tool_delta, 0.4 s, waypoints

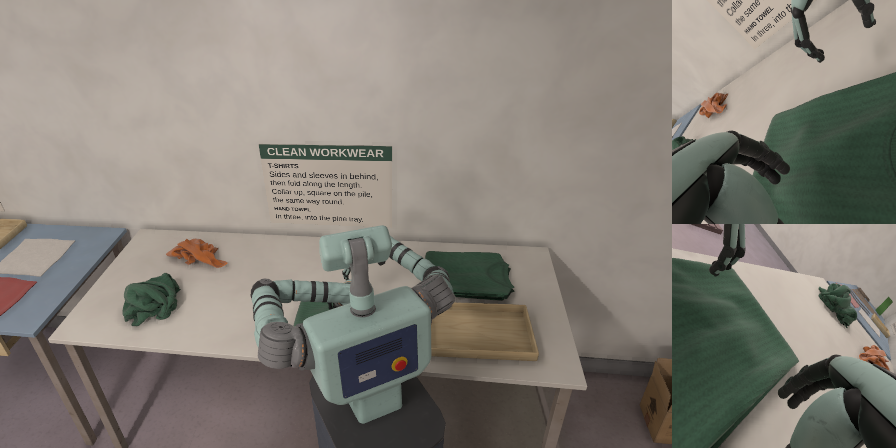R 1 1340 1623, 1 100 0, -100 1 -4, 59, tips 12 3 104, 18 75 106, 3 75 106. L -68 1340 1426, 1 100 0, 58 0 -82, 60, tips 13 -3 105, 18 -75 105, 4 -76 106. Base. Camera 1449, -3 55 83, 100 6 0

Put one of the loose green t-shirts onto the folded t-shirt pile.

R502493499499500500501t500500500i500500500m500500500 L505506498501500500499t500500500m500500500 B443418557
